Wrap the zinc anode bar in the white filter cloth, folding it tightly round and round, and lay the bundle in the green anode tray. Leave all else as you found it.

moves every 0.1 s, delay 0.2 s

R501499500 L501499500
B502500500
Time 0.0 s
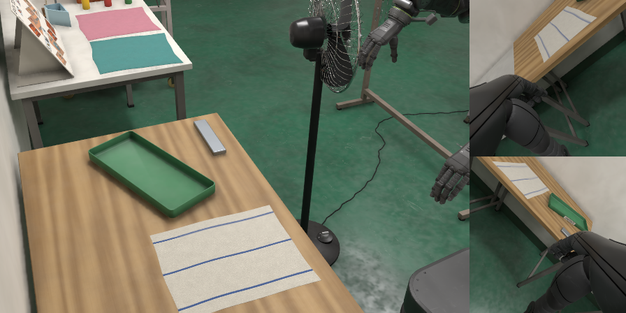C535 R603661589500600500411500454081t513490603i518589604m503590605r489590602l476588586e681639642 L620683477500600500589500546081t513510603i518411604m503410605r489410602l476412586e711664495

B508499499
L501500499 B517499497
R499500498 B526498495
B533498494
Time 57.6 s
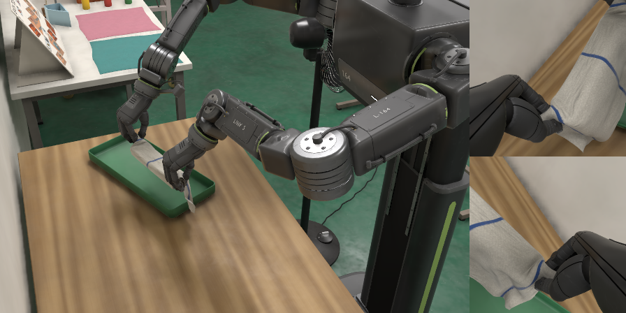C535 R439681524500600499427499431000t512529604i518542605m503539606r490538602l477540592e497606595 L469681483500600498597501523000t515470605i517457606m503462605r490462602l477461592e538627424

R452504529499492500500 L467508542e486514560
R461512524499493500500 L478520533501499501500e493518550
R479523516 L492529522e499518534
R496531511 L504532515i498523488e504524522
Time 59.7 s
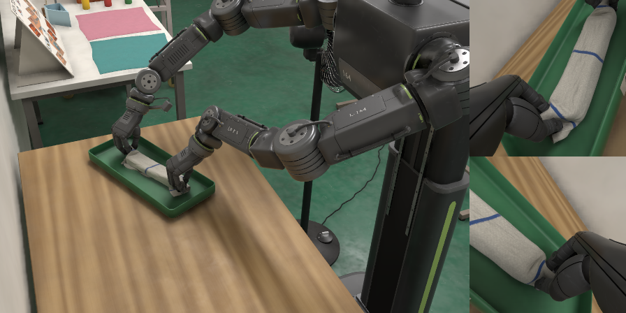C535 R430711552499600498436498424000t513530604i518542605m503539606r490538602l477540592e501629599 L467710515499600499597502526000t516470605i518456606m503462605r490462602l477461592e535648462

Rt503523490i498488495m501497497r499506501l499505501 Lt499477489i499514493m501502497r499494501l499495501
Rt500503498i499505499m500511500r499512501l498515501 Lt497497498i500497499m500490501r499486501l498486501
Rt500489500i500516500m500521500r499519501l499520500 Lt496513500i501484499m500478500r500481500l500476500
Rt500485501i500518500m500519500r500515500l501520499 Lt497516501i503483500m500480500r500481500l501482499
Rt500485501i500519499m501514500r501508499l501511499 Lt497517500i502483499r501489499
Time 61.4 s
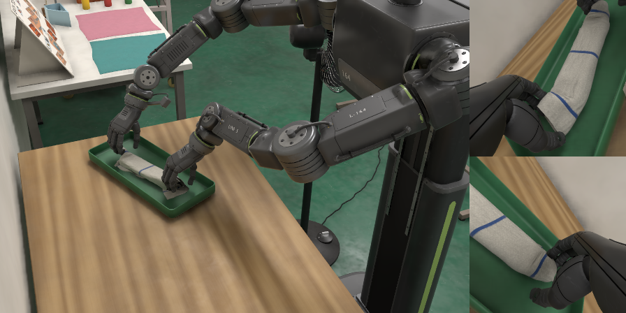C535 R429707553499600498435498424033t513517604i519564605m503562605r490562602l477564591e502628600 L468707515499600499597502526036t512483605i519431605m503438605r489438602l477437591e535647460

R510479508 L514479504i498508500
R511495510 L516495505i498507500
R510508509 L515509505
R508521506i499500500 L511522503
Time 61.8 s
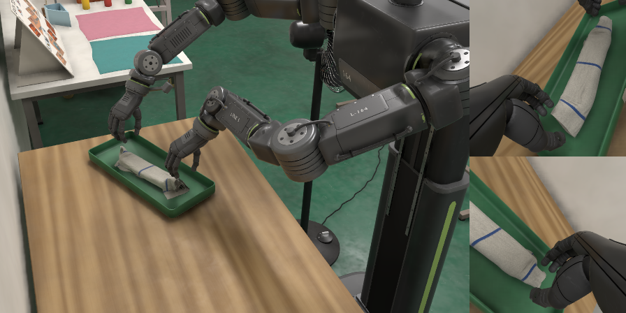C535 R431697555499600498436498424032t513517604i518562606m503562605r490562602l477564591e503621605 L471697516498600499597502526034t512483605i518436606m503438605r489438602l477437591e533644457

R504528503 L507529501
R503529500 L503529499
R502525499 L502525499
R502516499 L501516499
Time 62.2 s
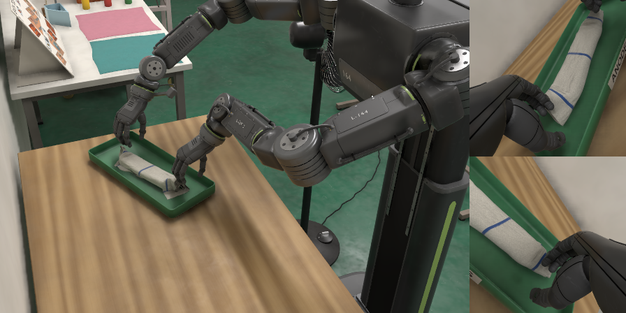C535 R433705557499600498436498423032t513517604i518562606m503562605r490562602l477564591e505623606 L474705517499600499597502526032t512483605i518438606m503438605r489438602l477437591e535647457

R502506500
R501495500 L502494499
R500484501i501501500 L503483498
R499472502 L505471497
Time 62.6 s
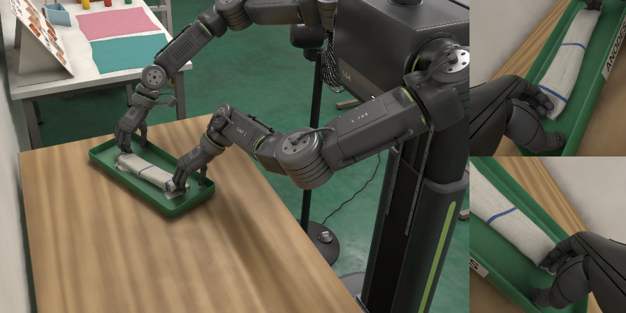C535 R433710557499600498436498424032t513517604i517561605m503562605r490562602l477564591e504628604 L474710517499600499597502526032t512483605i518438606m503438605r489438602l477437591e536650459

R499463505 L508462496e488473485
R500455507 L512455496e479449483
R501451510 L516452495e476432483
R503451512 L519453493e480428485
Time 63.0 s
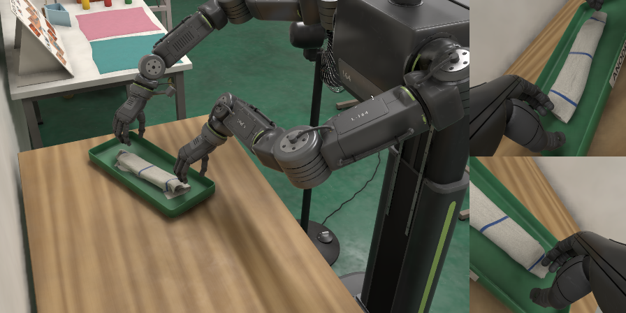C535 R432701558499600498436498423032t513517604i518562605m503562605r490562602l477564591e505624607 L476700516498600499597502526032t512483605i518438606m503438605r489438602l477437591e535647456

R503455511 L520456493e486433490
R503463509 L517463494e492448494
R502472506 L513472496e496463497
R502483504 L508483497e498478500
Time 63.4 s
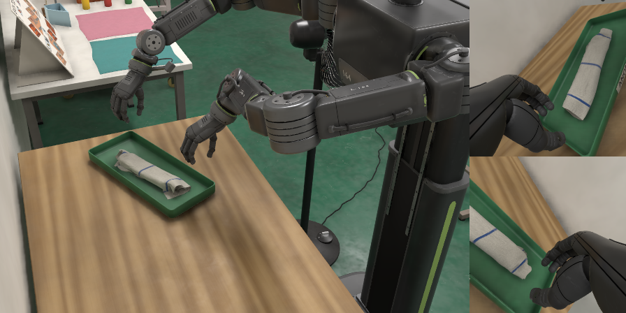C535 R432685562499600498436498423032t513517604i518562605m503562605r490562602l477564591e509617612 L481685514498600499597502526032t512483605i518438606m503438605r489438602l477437591e528624450

hold
hold
hold
hold
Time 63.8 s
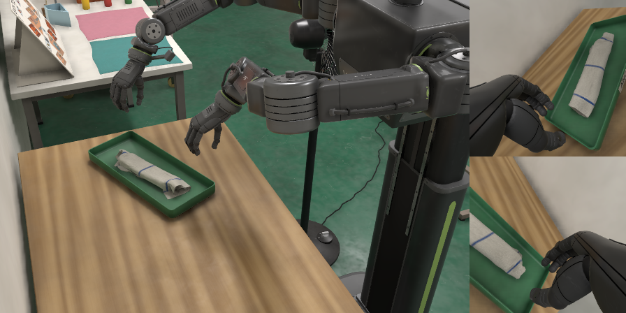C535 R433680564499600498436498423032t513517604i518562605m503562605r490562602l477564591e511614614 L484679514498600499597502526032t512483605i518438606m503438605r489438602l477437591e527614449

hold
R502498498
L502499499
R502498498
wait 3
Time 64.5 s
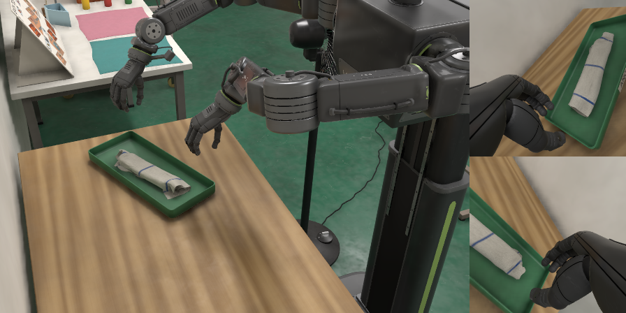C535 R433679564499600498436498423032t513517604i518562605m503562605r490562602l477564591e511614615 L484679514499600499597501526032t512483605i518438606m503438605r489438602l477437591e527614449

hold
hold
hold
hold
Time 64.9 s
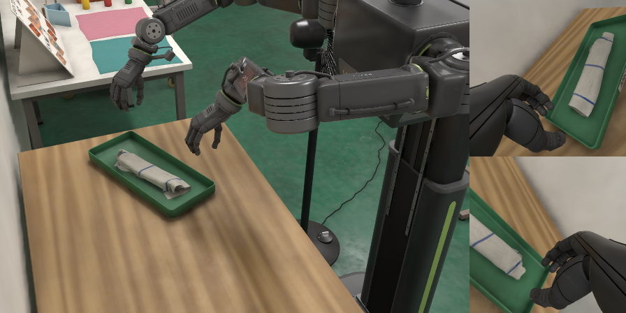C535 R433679564499600498436498423032t513517604i518562605m503562605r490562602l477564591e511614615 L484679514499600499597502526032t512483605i518438606m503438605r489438602l477437591e527614449

hold
hold
hold
hold
